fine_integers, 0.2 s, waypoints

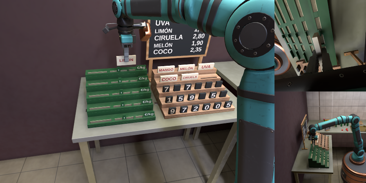R 573 521 180, 0 -1 -100, 91 42 0, 10. Camera -169 280 526, 80 20 -57, 25 -97 2
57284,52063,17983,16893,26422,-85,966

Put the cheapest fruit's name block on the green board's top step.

54969,58211,18006,16921,26476,-27,28
